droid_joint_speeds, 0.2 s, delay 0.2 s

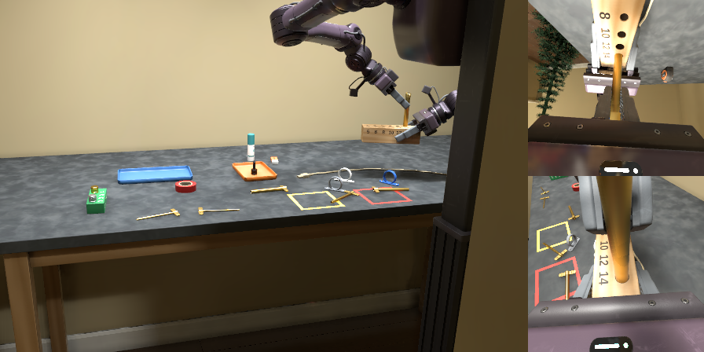R joints 29 59 -72 100 -18 12 -142, 433 -93 141, 29 80 -53, 94 -34 0, 50. L joints 66 22 -85 83 -54 18 38, 436 -108 242, -26 -70 -67, 94 -34 0, 13. Torso joints 945. Base. Camera -1085 796 543, 91 -27 -31, -27 -96 2

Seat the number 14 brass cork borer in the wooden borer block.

[0.00, 0.00, 0.00, 0.00, 0.00, 0.00, 0.00, 0.64, -0.04, -0.03, -0.03, -0.06, 0.03, 0.00, -0.05, 1.00, 0.000, 0.000, 0.000, 0.00]
